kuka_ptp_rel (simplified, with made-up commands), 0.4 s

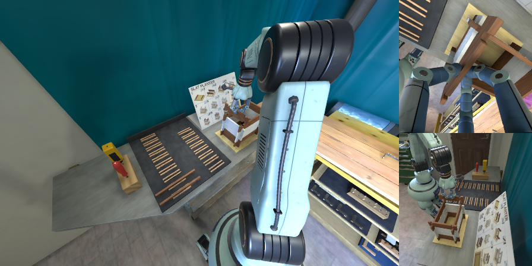R joints 42 19 90 5 66 45, 379 -336 254, 1 0 -100, 2 -100 0, 2, tips 0 -14 145, 5 4 144, -5 4 143. Torso joints 290. Base. Head -36 47. Camera 36 163 691, 55 -40 -73, -59 -81 0

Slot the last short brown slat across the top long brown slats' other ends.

PTP_REL {A1 -0.58, A2 0.83, A3 0.75, A4 -0.90, A5 -1.24, A6 1.84}
GRIP(28.3)
